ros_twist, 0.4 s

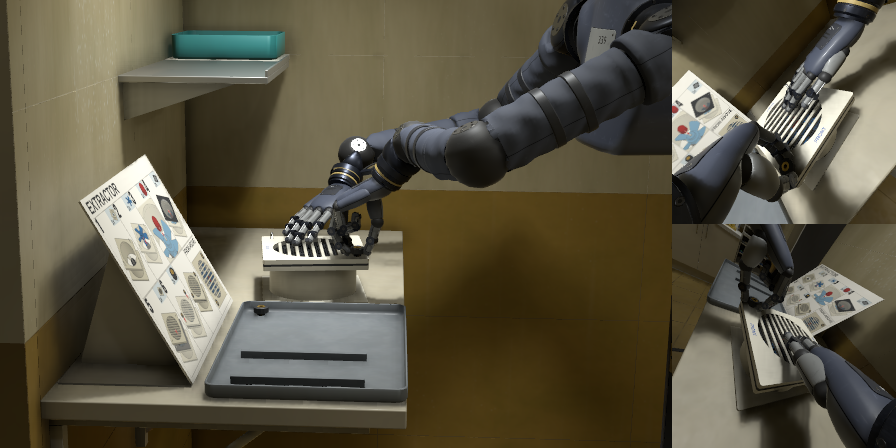R 521 -298 52, 5 20 -98, 61 77 19, 29, tips 56 104 74, 27 143 97, 4 153 102, -18 145 97, -40 123 85. L 490 -134 101, 0 0 -100, -91 42 0, 17, tips 16 -29 124, 23 -61 125, 6 -62 125, -9 -40 59, -21 -40 54. Camera 710 1783 563, -9 -97 -21, -100 9 1

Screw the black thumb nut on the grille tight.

right_twist: {linear: {x: 0.000, y: 0.000, z: 0.000}, angular: {x: 0.00, y: 0.00, z: 0.00}}
right_gripper: {position: 0.015}
right_thumb: {thumb_x: 0.000, thumb_y: 0.000, thumb_z: 0.000}
right_index: {index_x: 0.000, index_y: 0.000, index_z: 0.000}
right_middle: {middle_x: 0.000, middle_y: 0.000, middle_z: 0.000}
right_ring: {ring_x: -0.002, ring_y: 0.000, ring_z: -0.002}
right_little: {little_x: 0.000, little_y: 0.000, little_z: 0.000}
left_twist: {linear: {x: -0.002, y: 0.000, z: 0.000}, angular: {x: 0.00, y: 0.01, z: -1.64}}
left_gripper: {position: 0.002}
left_thumb: {thumb_x: 0.000, thumb_y: -0.004, thumb_z: -0.002}
left_index: {index_x: 0.000, index_y: 0.003, index_z: 0.000}
left_middle: {middle_x: -0.001, middle_y: 0.007, middle_z: -0.002}
left_ring: {ring_x: -0.001, ring_y: -0.003, ring_z: -0.005}
left_little: {little_x: -0.001, little_y: -0.001, little_z: -0.003}
